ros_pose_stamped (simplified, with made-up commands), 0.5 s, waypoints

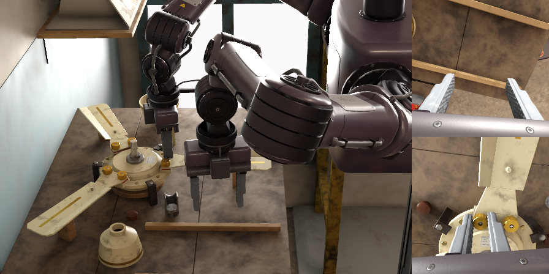R 473 -114 77, 0 0 -100, -20 98 0, 19. L 347 170 143, 0 -1 -100, -98 -18 0, 67. Base. Camera 290 1168 861, 6 -86 -50, -100 -6 -3
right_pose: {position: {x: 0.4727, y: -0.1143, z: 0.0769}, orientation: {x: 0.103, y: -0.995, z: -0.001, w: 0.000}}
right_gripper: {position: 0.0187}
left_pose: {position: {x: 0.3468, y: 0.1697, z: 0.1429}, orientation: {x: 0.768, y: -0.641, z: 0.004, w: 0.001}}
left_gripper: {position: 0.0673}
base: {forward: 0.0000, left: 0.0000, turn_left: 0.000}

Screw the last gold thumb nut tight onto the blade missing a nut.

right_pose: {position: {x: 0.4728, y: -0.1145, z: 0.0782}, orientation: {x: -0.048, y: -0.999, z: 0.000, w: 0.001}}
right_gripper: {position: 0.0287}
left_pose: {position: {x: 0.3466, y: 0.1696, z: 0.1427}, orientation: {x: 0.768, y: -0.641, z: 0.003, w: 0.001}}
base: {forward: -0.0002, left: 0.0000, turn_left: 0.000}
